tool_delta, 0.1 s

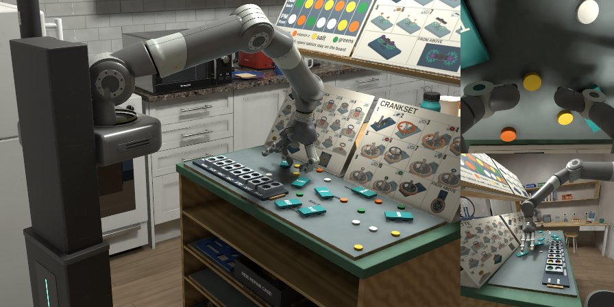R 222 661 1824, -9 99 11, -65 -14 75, 33, tips 0 -29 158, 30 122 160, 0 27 160, -30 122 160. Base. Camera 702, 0 32 95, 100 0 0

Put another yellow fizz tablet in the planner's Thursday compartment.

R499498513500500500491t500504500i500504496m500496500r500504496
